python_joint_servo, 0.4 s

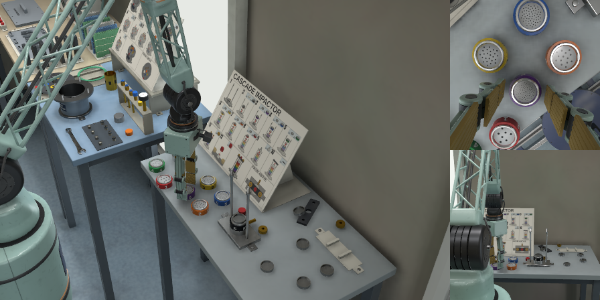R joints 0 36 135 1 10 -133, 568 2 888, 0 0 -100, -74 -67 0, 70. Torso joints 152. Camera 6 -1200 2047, 40 68 -61, 86 -51 0
arm.servo_j([-0.002, 0.621, 2.350, 0.015, 0.174, -2.316])
arm.gripper.move(0.070)
torso.move(0.152)

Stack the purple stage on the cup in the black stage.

arm.servo_j([-0.002, 0.629, 2.351, 0.015, 0.162, -2.318])
